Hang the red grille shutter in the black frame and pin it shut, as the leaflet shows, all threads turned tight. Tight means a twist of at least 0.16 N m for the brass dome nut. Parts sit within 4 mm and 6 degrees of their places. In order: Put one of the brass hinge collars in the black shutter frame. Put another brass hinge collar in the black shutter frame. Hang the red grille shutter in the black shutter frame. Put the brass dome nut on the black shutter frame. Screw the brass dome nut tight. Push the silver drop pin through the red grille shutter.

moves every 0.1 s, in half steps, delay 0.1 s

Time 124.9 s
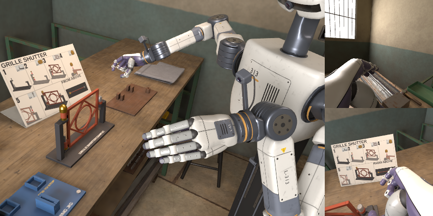C531 R466640541445570456438501579040t515510615i515585616m507544574r490540566l478539560e577583582 L511589362422558524554542573096t515512623i521394624m504394625r487393622l472396602e595646349

hold
hold
hold
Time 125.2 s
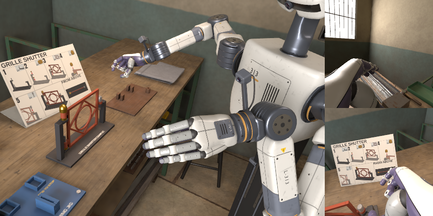C531 R466640541445570456438501579040t515510615i515585616m507544574r490540566l478539560e577583582 L511589362422558524554542573096t515512623i521394624m504394625r487393622l472396602e595646349

done
